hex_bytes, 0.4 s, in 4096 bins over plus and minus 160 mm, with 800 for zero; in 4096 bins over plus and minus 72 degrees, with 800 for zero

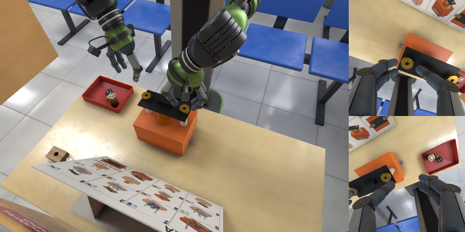R -147 447 473, 0 100 0, -73 0 68, 49, tips 0 -34 146, 12 33 147, -12 33 147. L 21 485 382, 1 100 0, -99 1 12, 36, tips 0 27 144, 12 -27 146, -12 -25 146. Base. Camera 693, -1 82 57, 100 2 0

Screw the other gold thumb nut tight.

7F18D87AF80080275D9AF8008008008008008008008008006F848F66F7F77F97709A78007E38008008177FA800800800800800800
